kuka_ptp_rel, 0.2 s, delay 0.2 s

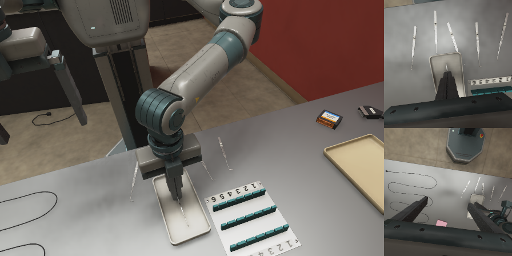R joints 109 31 -97 90 -74 93 -122, 645 -167 258, 0 0 -100, 0 100 0, 128. L joints 83 13 -93 68 86 -83 58, 714 46 19, 0 0 -100, -4 100 0, 1. Torso joints 719. Camera 1057 7 548, -71 19 -68, 31 95 -6

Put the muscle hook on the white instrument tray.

L: PTP_REL {A1 0.35, A2 0.04, A3 0.18, A4 0.10, A5 0.21, A6 -0.37, A7 0.02}
L: GRIP(19.7)
